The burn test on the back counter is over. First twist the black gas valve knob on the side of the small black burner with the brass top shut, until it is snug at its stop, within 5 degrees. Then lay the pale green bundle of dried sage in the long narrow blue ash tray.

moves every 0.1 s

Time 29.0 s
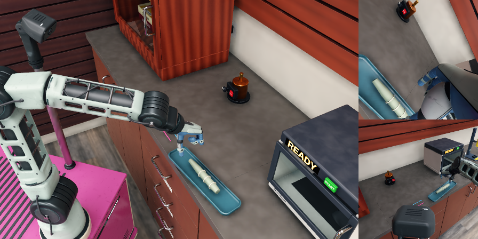C542 R512703440516597479580500561044t513501605i513578606m505536562r492534555l482533550e382644433

hold
hold
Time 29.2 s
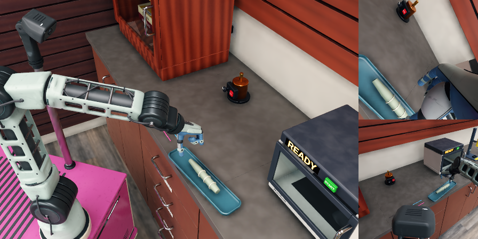C542 R512703440516597479580500561044t513501605i513578606m505536562r492534555l482533550e382644433

hold
hold
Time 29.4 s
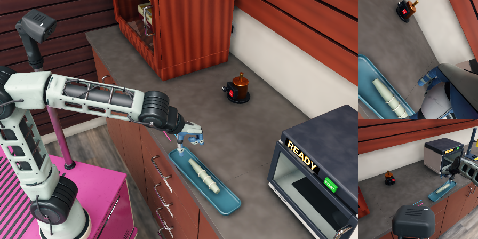C542 R512703440516597479580500561044t513501605i513578606m505536562r492534555l482533550e382644433

done
